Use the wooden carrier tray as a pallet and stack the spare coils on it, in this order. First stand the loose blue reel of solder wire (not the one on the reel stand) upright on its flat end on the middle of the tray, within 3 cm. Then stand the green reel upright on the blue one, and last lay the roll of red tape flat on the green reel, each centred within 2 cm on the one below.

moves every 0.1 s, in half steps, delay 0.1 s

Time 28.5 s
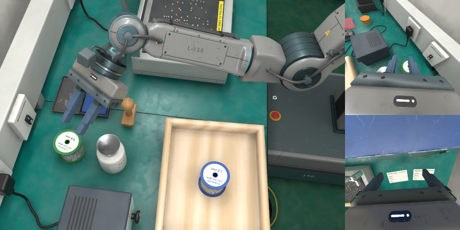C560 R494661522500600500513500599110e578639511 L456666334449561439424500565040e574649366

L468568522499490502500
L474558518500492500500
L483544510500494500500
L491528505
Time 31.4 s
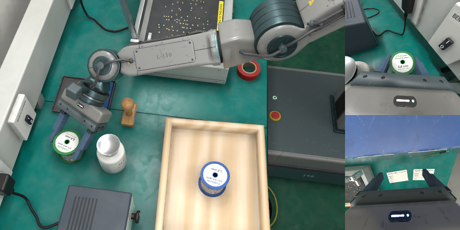C560 R494661522500600500513500599110e578639511 L445694334452560436419500559063e559635374

L504452500
L506432496
L509416495
L513400490499502502500
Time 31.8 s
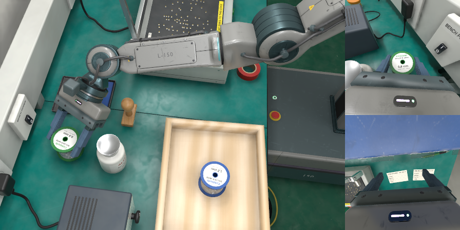C560 R494661522500600500513500599110e578639511 L445688334453561436420500559063e562638372

L519392484498504499500
L534388473498506499500
L553394465500510500500
L580414461499512502500
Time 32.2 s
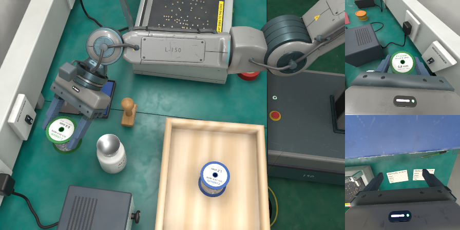C560 R494661522500600500513500599110e578639511 L448672331452561437421500561063e566642368

L602436461499514502500
L619464465499514502500
L626482470498514499500
L631500474498512499500
